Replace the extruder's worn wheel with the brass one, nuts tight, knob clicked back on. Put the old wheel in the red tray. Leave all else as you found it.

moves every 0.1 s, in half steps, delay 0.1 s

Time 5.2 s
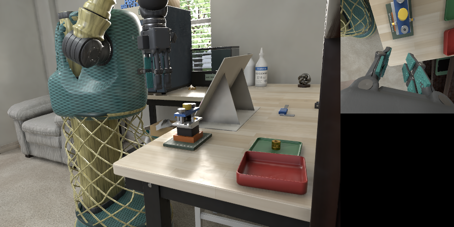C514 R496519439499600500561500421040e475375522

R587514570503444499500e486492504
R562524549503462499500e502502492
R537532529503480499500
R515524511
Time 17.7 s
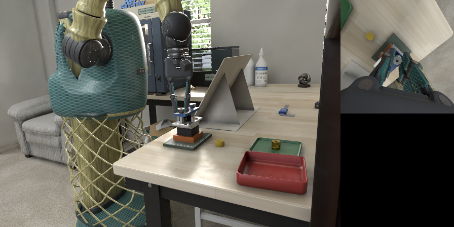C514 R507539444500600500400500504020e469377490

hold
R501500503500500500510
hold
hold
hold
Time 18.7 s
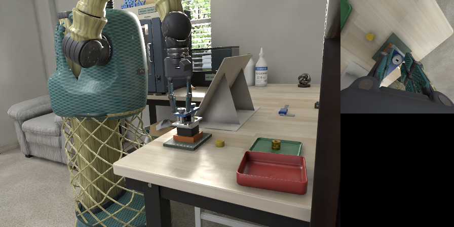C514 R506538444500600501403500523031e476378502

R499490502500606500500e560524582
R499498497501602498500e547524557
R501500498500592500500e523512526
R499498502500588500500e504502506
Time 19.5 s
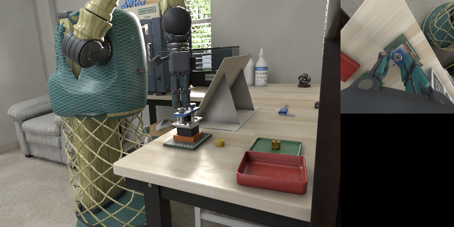C514 R507536444500600500510500599031e485382514

R499500502500588500500e502500501
R500500500500588500500e500500500
R500500500500588500500e500500500
R500500500500590500500e496498494
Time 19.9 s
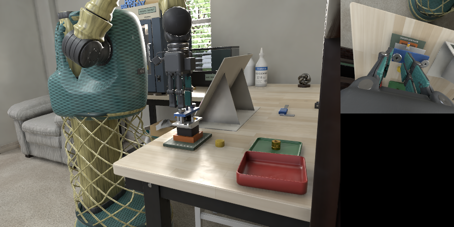C514 R507536444500600500570500572031e486382514

R500498500500590500500e496496494
R500498500501590498500e496498499
R499500502498590499500e500500500
R499500502500588500500e502500501
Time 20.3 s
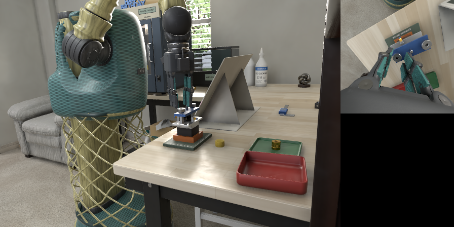C514 R507535444500600500599500512031e485382514

R502502501500590500500e503502499
R500504500500590500500e506506502
R500510500500588500500e507506498
R500518500500588500500e510508488
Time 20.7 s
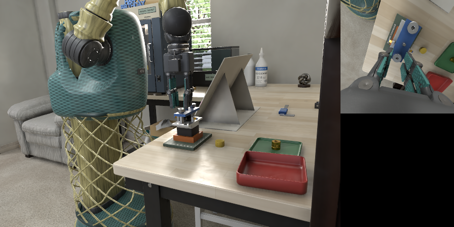C514 R507536444500600500585500447031e486383514

R500518500500570500500e508506488
R500508500500534500500
hold
hold
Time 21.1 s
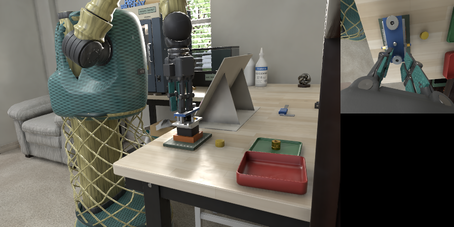C514 R507539444500600500557501418031e487384512

hold
R500502500500500500481
hold
hold
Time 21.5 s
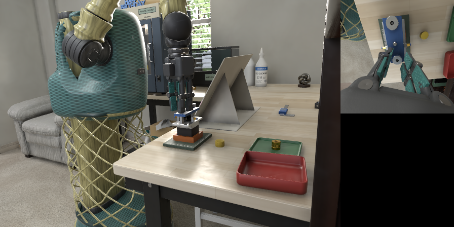C514 R507539444500600500557500418024e487384512

hold
R500498500500480500500
R500498500500444500500e468480462
R500498500500414500500
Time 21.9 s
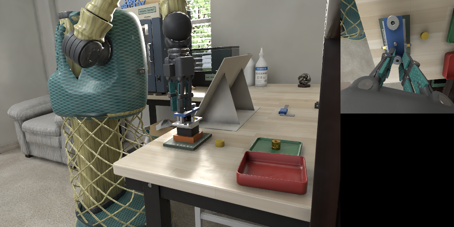C514 R507539444500600500567500426020e485382508

R500498500500398500500e441474435
R500498500500390500500
R500498500503390499500
R500498500502390501500e454488446
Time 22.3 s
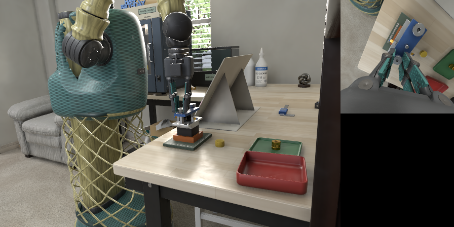C514 R507539444499600499600501493020e473378495

R500498500500394500500
R502498501500400500500
R502498501500400500500
R502498501500400500500
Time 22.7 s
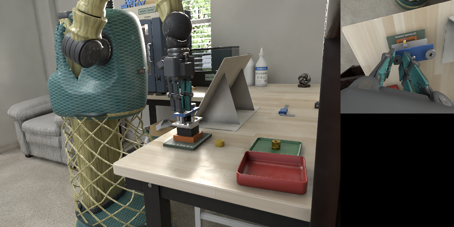C514 R507539444500600500575501567020e470377492

R500498500500398500500
R500498500500398500500
R500498500500400500500
R502498501500400500500
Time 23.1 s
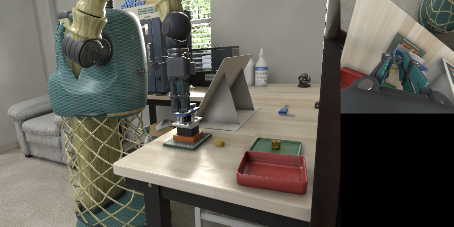C514 R507539444500600500507500600020e469377491

R502498501499400502500
R502498501499400502500
R502498501500400500500
R502498501500400500500
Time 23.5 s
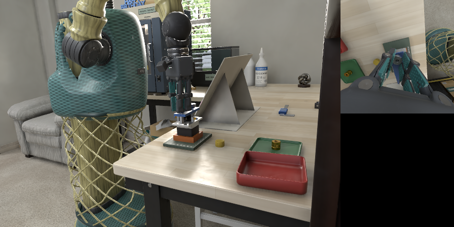C514 R507539444500600500436500577020e469377491

R500498500500398500500
R502498501500398500500
R502498501499400502500
R502498501499404502500
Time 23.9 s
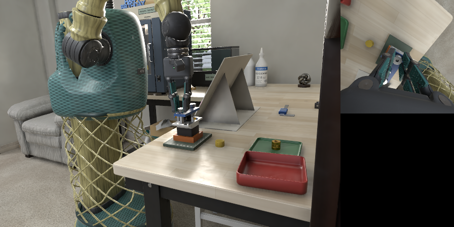C514 R507539444501600500401501512020e469377491

R502498501500416500500
R500498500500452500500
hold
hold
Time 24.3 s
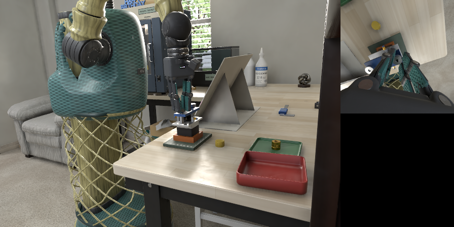C514 R507539444500600500407500464020e469377491

R502498501500500500510
hold
hold
R499500502
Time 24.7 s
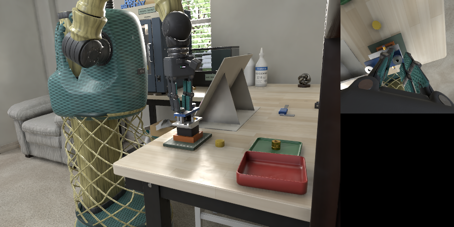C514 R507539444500600500407500464030e469377491

hold
hold
R499498502500506500500
R499490502500536500500
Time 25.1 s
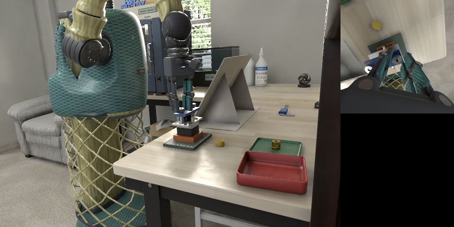C514 R507539444500600500407500464030e469377491

R502480501500570500500
R501480503500594500500
R499488502500602500500
R500496500500602500500
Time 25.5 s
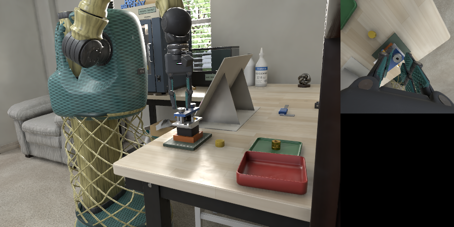C514 R507535444500600500402500519031e477378505

R502500501500596500500
R502500501500592500500e534518538
R500500500500592500500e508504507
R498500499500592500500e500500500
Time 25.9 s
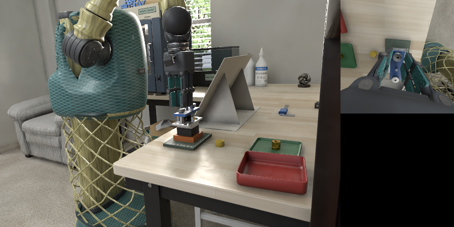C514 R507535444500600500440500580031e485382514

R498500499500594500500e503502505
R501500503500594500500e501500503
R501498503500594500500e500500500
R498500499500594500500e497498497
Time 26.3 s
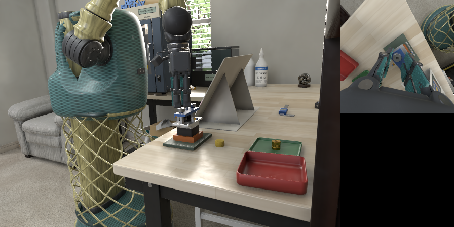C514 R507535444500600500507500600031e486382515

R498500499500594500500e499500497
R500500500498592499500e497498497
R502498501498594499500e500498500
R500498500501594498500e504502506
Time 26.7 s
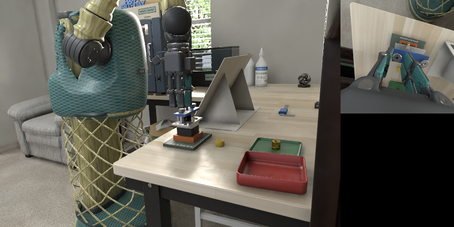C514 R507535444500600500570501571031e485382514

R500500500501594498500e500502500
R500500500500594500500e500500500
R500500500500594500500e497498495
R499502502500594500500e499500496
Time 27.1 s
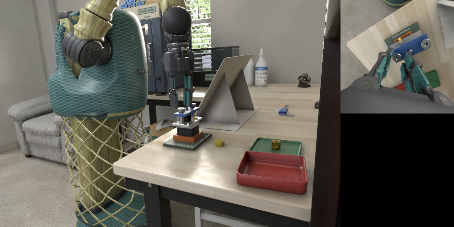C514 R507535444500600500600500508031e485382514

R499504502500594500500e506504502
R500510500500592500500e511508499
R502518501500588500500e512510489
R500518500500564500500e511510491
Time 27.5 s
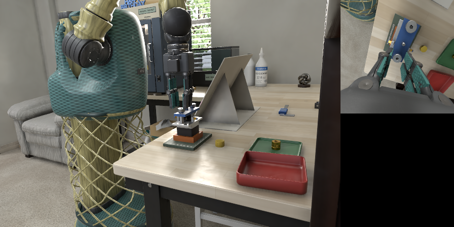C514 R507537444500600500581500442031e487383513

R500508500500528500500e507506498
Re502502501
hold
R500500500500500500481
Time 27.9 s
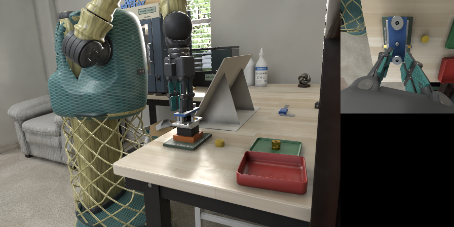C514 R507539444500600500568500426031e488384513

hold
hold
hold
hold
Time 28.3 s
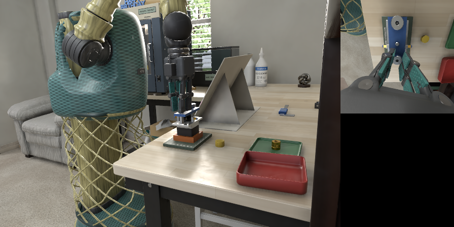C514 R507539444500600500567500426020e488384513

R500500500500476500500
R500500500500442500500
R500500500500414500500e451474444
R500500500500400500500
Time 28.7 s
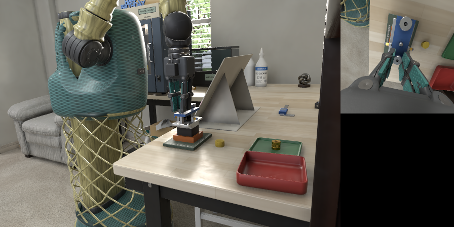C514 R507539444499600500590501457020e483381507

R500500500503394499500e437474427
R500500500503394499500
R500500500500394500500
R500500500500396500500
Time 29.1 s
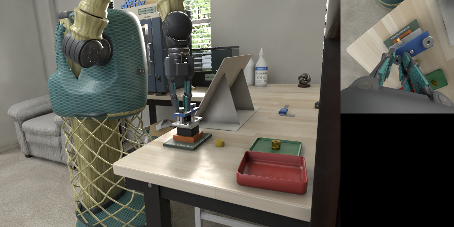C514 R507539444499600499593501536020e471377494

R500500500502398501500
R500500500502398501500
R500500500500398500500
R500500500500396500500
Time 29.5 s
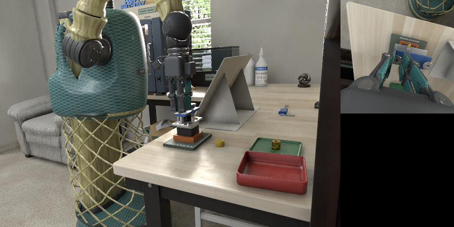C514 R507539444500600500542500591020e470377492

R500500500500396500500
R502500501500398500500
R502500501500398500500
R502500501500398500500
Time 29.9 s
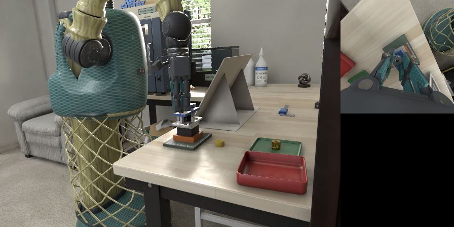C514 R507539444500600500466500594020e469377491

R502500501500396500500
R502500501500396500500
R502500501500396500500
R502500501500396500500
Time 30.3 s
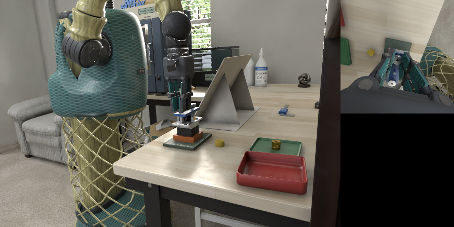C514 R507539444500600500410500543020e469377491

R502500501499398502500
R502500501499404502500
R502500501500414500500
R502500501500446500500
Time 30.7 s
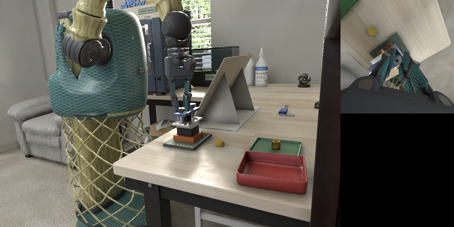C514 R507539444500600500404500473020e469377491

R502500501500480500500
hold
hold
R500500500500500500500
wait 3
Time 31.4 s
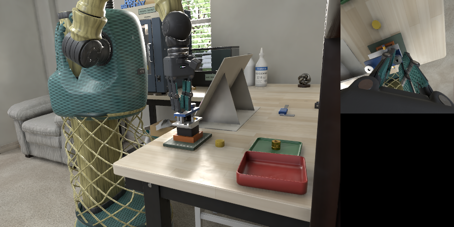C514 R507539444500600500407500463020e469377491

R500500500500500500510
hold
hold
hold
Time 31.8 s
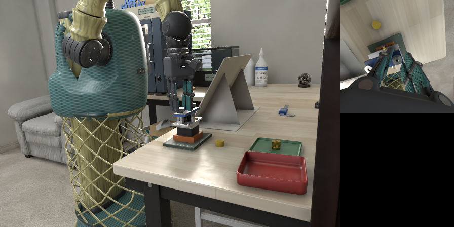C514 R507539444500600500407500463031e469377491

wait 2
R501488503500538500500
R501478503500576500500
R501480503500596500500
R499488502500604500500
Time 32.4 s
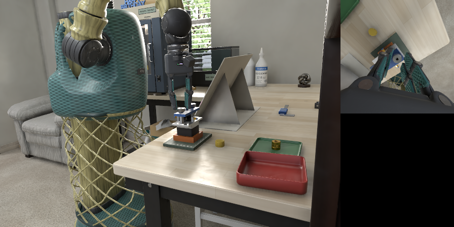C514 R507535444500600500400500509030e474377501

R500498500500606500500
R502500501500606500500e558530567
R502498501500602500500e531516535
R500500500500596500500e509506511
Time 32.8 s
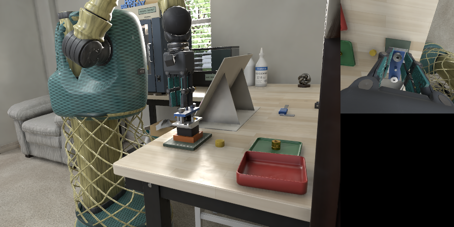C514 R507535444500600500437500578030e485382514

R496500499500594500500e499498497
R498500499500594500500e500498500
R501498503500594500500e497498497
R501500503500592500500e498500499
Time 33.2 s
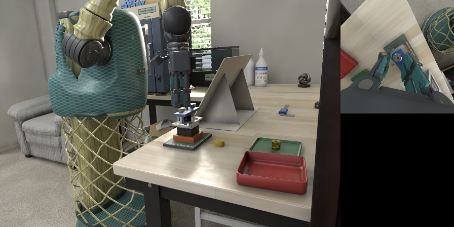C514 R507535444500600500504500600030e485382514

R500500500500592500500e497498497
R500500500500594500500e500500500
R500500500498594499500e504502506
R500500500498594499500e500500500
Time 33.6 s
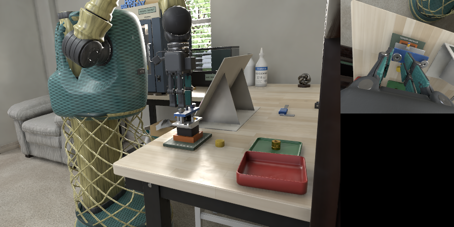C514 R507535444500600500567500574030e485382515

R500500500500594500500e500500500
R500500500501592498500e497498497
R499500502500594500500e499498497
R499500502500594500500e497498495
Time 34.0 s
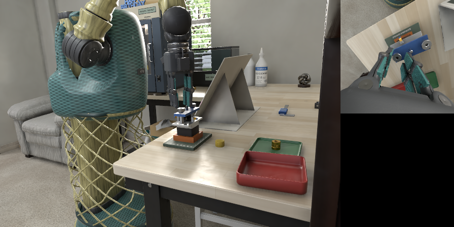C514 R507535444500600500599500511030e485382514

R500502500500594500500e501502498
R500504500500594500500e506504500
R500512500500592500500e511508497
R500520500500584500500e515512492
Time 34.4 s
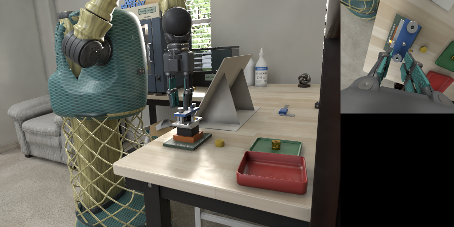C514 R507537444500600500583500444030e486383514

R500516500501552498500e512510495
R500506500500520500500e504502499
hold
hold
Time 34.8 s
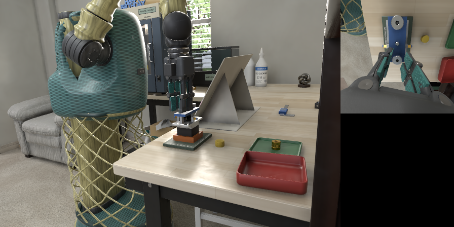C514 R507539444500600500567501426030e488384513

R500500500500498500482
hold
hold
hold
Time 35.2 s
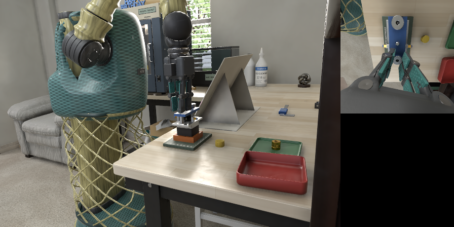C514 R507539444500600500568501426020e488384513

R502498501500496500500
R500498500500468500500
R500498500500434500490
R500498500500408500500e447472441
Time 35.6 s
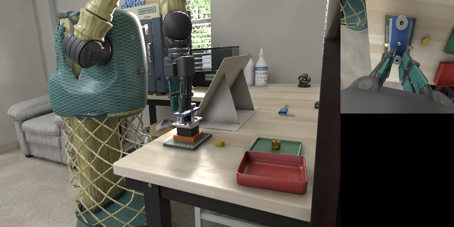C514 R507539444499600500584501445020e485382509

R500498500501396498500
R500498500503394499500e436476429
R500498500502394501500
R502498501500394500500e459488451
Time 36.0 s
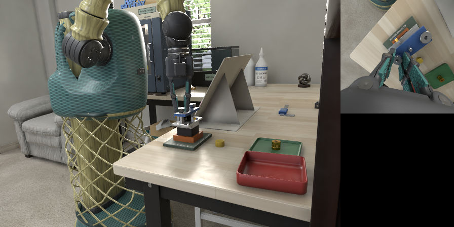C514 R507539444499600500598501522020e473377495

R502498501501396498500
R502498501500396500500
R500498500500398500500
R500498500500398500500
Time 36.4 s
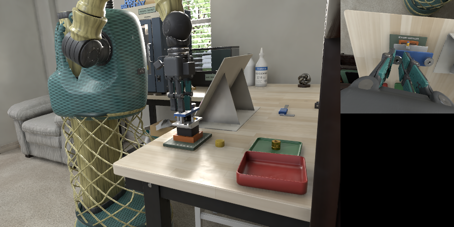C514 R507539444500600500554500584020e469377491

R500498500500396500500
R500498500500396500500
R500498500500398500500
R500498500499398502500
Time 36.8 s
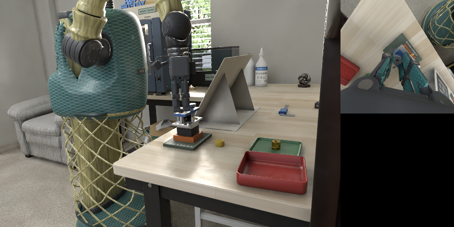C514 R507539444500600500479500598020e469376491

R500498500499396502500
R502498501499396502500
R502498501500396500500
R500498500500398500500
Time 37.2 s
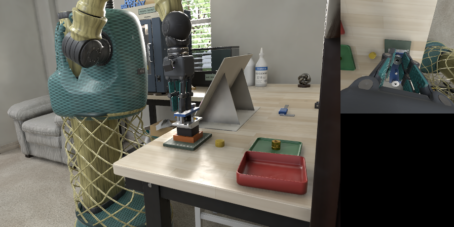C514 R507539444500600500416500554020e469376491

R500498500499398502500
R500498500499400502500
R502498501500406500500
R502498501500420500500
